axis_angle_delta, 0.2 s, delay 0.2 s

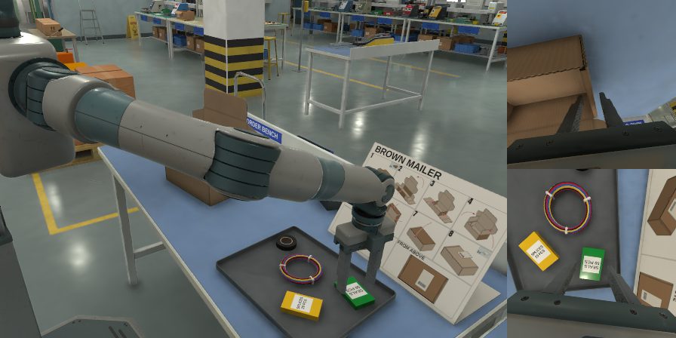R 520 -699 46, 0 1 -100, 95 -31 0, 74. L 610 130 63, 64 6 -77, -3 100 5, 40. Base. Camera -145 -1063 684, 61 67 -43, 74 -67 1

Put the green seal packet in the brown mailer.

right position: 0.1 0.1 -2.7; rotation: -0.95 -0.22 -0.20 0.4
left position: -2.1 1.2 5.9; rotation: -0.02 1.00 0.03 13.6
base: 0.0 0.0 0.0
